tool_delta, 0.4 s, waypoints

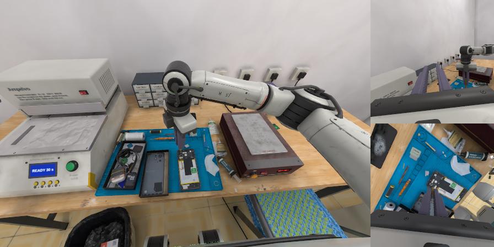R -20 389 272, -1 100 0, 48 0 -88, 9. L -370 127 195, 62 -1 79, 79 0 -62, 24. Base. Head -5 46. Camera 481, 0 72 70, 100 0 0

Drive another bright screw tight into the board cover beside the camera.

R499499499500500501491 L500500500
